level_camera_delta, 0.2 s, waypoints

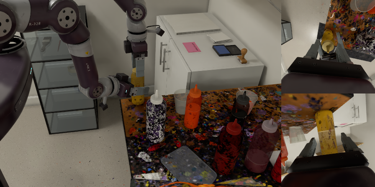R -15 604 860, 67 41 62, -69 2 73, 82. L -12 528 861, 1 100 0, 24 0 -97, 56. Camera 683, 0 60 80, 100 0 0

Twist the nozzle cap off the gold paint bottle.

R500500500 L499501499
